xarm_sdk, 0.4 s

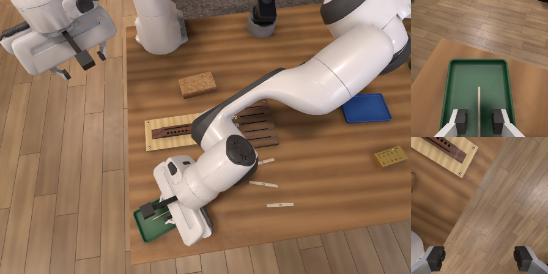R 354 -474 215, 15 7 -99, 65 -76 5, 80. L 659 -289 23, 34 -61 -72, -87 -49 0, 28. Camera 720 -177 647, -39 -2 -92, -2 100 -2
right.set_servo_cartesian([353.9, -473.9, 214.7, 177.2, -9.1, 41.2])
right.set_gripper_position(850)
left.set_servo_cartesian([659.0, -289.4, 23.4, -179.9, -44.0, -61.0])
left.set_gripper_position(295)

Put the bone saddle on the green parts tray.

right.set_servo_cartesian([353.7, -474.0, 214.8, 177.2, -9.1, 41.2])
left.set_servo_cartesian([650.0, -272.6, 86.8, -179.8, -44.1, -61.1])
